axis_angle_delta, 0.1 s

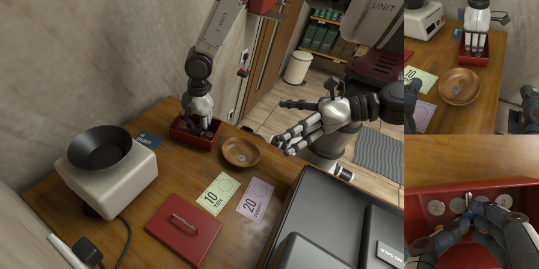R 447 -407 30, 0 0 -100, -23 97 0, 5, tips 0 -11 144, 23 5 146, 0 11 147, -23 6 146. L 390 -168 163, 23 -83 -50, -96 -27 -1, 126, tips 0 76 145, 23 -103 129, 0 -74 147, -23 -103 129. Camera 876 -125 517, -61 -36 -71, -57 82 7

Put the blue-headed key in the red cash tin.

right position: 0.0 0.0 -0.4; rotation: 0.08 -0.97 -0.21 0.1; gripper: 0.0; thumb: 0.0 0.4 -0.1; index: 0.0 0.1 0.0; middle: 0.0 -0.5 -0.2; ring: 0.0 0.0 0.0
left position: 0.0 0.0 0.0; thumb: 0.0 0.0 0.0; index: 0.0 0.0 0.0; middle: 0.0 0.1 0.0; ring: 0.0 0.0 0.0
